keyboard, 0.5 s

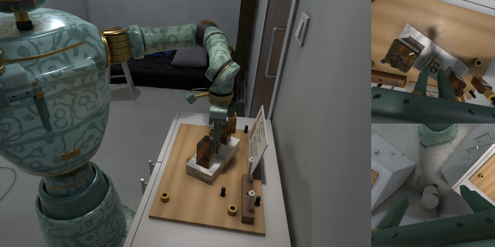R -314 286 378, 0 100 0, 76 0 66, 110. L 97 482 647, 0 100 0, 18 0 98, 20. Base. Camera 600, 0 56 83, 100 0 0

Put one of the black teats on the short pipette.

L> d5 r32 s70 z6
